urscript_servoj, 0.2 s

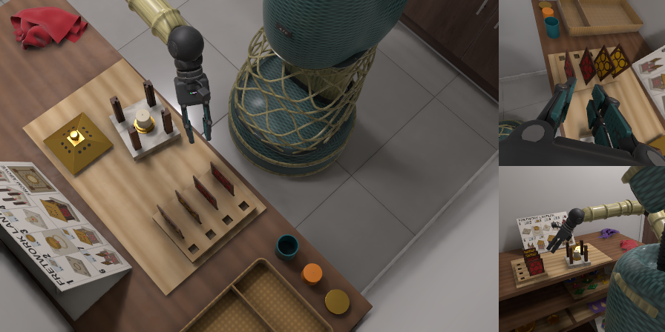R joints 114 37 84 120 89 54 36, 667 80 182, 39 51 -76, 80 -60 0, 30. Torso joints 484. Camera 1115 534 1506, -32 -21 -92, -65 76 6
servoj([1.9935, 0.6501, 1.4712, 2.0869, 1.5531, 0.9436, 0.6235])
rq_move(186)
set_torso([0.484])

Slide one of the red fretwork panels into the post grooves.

servoj([1.9390, 0.6092, 1.5040, 2.0173, 1.6598, 0.9089, 0.3970])
